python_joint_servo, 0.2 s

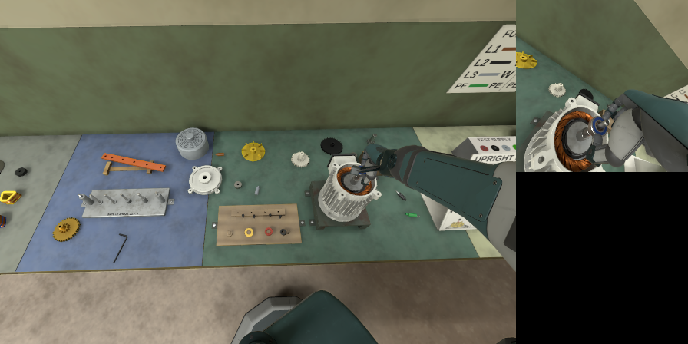R joints -44 17 118 8 0, 428 374 1034, 0 0 -100, 72 70 0, 17, tips 17 24 107, 17 67 109, 6 45 63. Torso joints 671. Base. Head 58 58. Camera -23 232 1609, 28 45 -85, 85 -53 0
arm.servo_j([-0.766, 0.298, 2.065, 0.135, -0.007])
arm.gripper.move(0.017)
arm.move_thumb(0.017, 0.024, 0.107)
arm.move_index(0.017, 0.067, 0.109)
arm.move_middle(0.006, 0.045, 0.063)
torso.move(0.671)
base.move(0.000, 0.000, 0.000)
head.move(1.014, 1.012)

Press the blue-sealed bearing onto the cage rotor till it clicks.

arm.servo_j([-0.765, 0.331, 2.076, 0.090, -0.008])
arm.gripper.move(0.002)
arm.move_thumb(0.020, 0.049, 0.095)
arm.move_index(0.022, 0.043, 0.095)
arm.move_middle(0.006, 0.045, 0.062)
head.move(1.012, 1.011)
